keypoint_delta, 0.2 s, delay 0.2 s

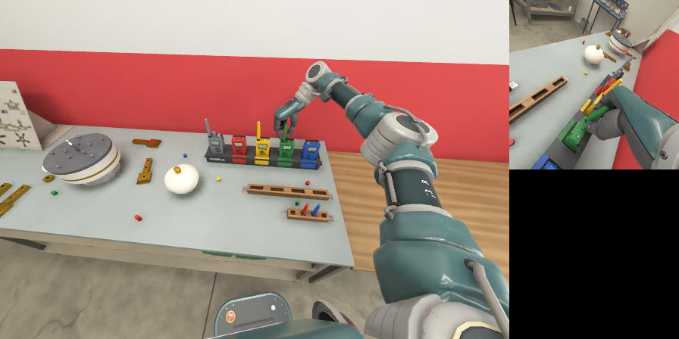R 114 424 525, 2 99 -15, -99 0 -12, 4, tips 15 34 125, 15 61 126, 6 44 74, -10 40 66, -22 39 59. Base. Head -9 50. Camera 1379, 0 77 64, 100 0 0

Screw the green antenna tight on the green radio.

R506502501484500493494499505t501511497i502490496m500500497r500500497l501501498 B500500500
